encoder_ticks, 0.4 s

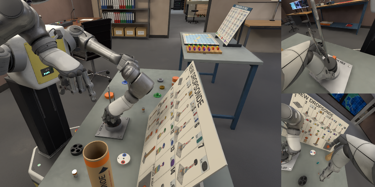R joints 68 71 -29 114 -106 98 -129, 554 -250 292, 0 0 -100, 100 0 0, 73, tips 9 -10 133, 17 112 134, 6 47 81, -11 43 72. L joints 67 15 -46 78 104 -97 -33, 540 -79 61, -38 18 -91, 40 92 1, 35, tips 13 -14 134, 16 -81 135, 7 -49 68, -11 -47 60. Torso joints 591. Base. Camera 933 -574 566, -37 77 -52, 90 43 -1
2819,2856,1719,3346,840,3167,580,73,9,-10,133,17,112,134,6,47,81,-11,43,72,2810,2222,1519,2932,3226,946,1675,35,13,-14,134,16,-81,135,7,-49,68,-11,-47,60,591,0,0,2048

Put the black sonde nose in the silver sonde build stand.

2819,2856,1719,3346,840,3167,580,74,9,-10,133,17,112,134,6,47,80,-11,43,72,2804,2220,1515,2929,3219,949,1668,20,11,-25,133,18,-71,134,7,-48,68,-11,-46,60,591,0,0,2048
